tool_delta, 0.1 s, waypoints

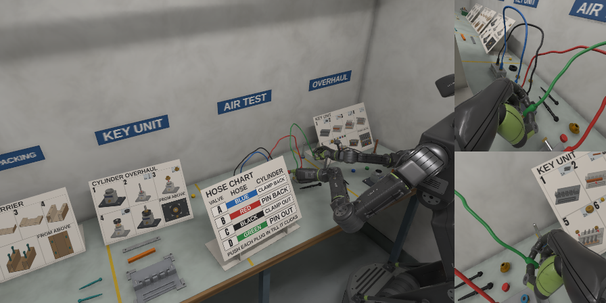R 440 942 1440, -85 50 18, 18 -6 98, 0, tips 16 36 105, 19 57 107, 6 45 63, -10 44 56, -22 42 51. L 319 925 1277, -20 51 83, 98 10 18, 1, tips 17 -36 106, 19 -57 107, 7 -45 62, -10 -43 56, -22 -42 50. Base. Camera 1055, -2 52 85, 100 5 0

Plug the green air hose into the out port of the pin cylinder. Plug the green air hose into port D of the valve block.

R493501515498500501501t504519489i504481485m500501500r500500500l500500500 L491495504506500498499t500493497i502510494m500500500r500500500l501500500 B500500500
